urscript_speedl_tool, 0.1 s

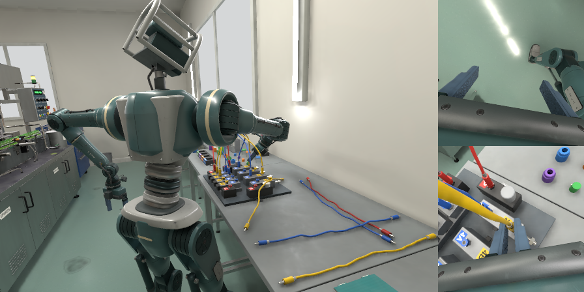R 157 389 1311, -56 77 31, 48 -1 88, 12. L -532 542 1070, 1 100 -1, 89 -2 -45, 110. Base. Camera 1332, -1 22 97, 100 6 0

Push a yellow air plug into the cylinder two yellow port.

speedl(in_tool([-0.010, 0.001, 0.019, 0.00, 0.00, 0.00]), a=5) # right
rq_move(254) # right
speedl(in_tool([0.000, 0.000, 0.000, 0.00, 0.00, 0.00]), a=5) # left
rq_move(0) # left
set_base([0.000, 0.000, 0.00])
